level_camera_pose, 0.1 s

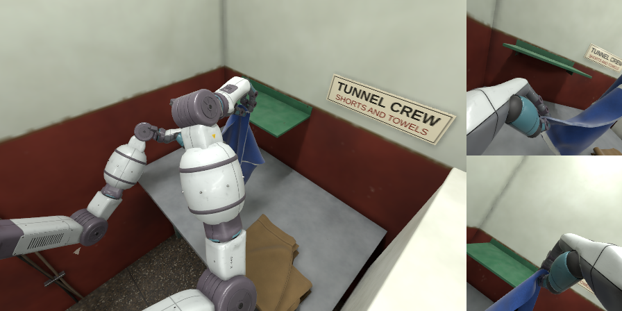R 37 394 662, 34 80 49, 51 -60 62, 0, tips 21 45 154, 28 68 156, 5 65 155. L -148 714 830, 70 57 -42, -59 13 -80, 0, tips 20 -48 153, 31 -63 155, 5 -62 156. Base. Camera 952, 0 67 74, 100 0 0
R509598415534580549551440562000t500500500i500500500m500500500 L463678458570557458441513420000t500500500i500500500m500500500 B500500500

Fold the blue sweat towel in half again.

R511603413532582548552442563000t503529489i500480492m502492495 L459676461568564463442515420000t504473489i498517492m502510494
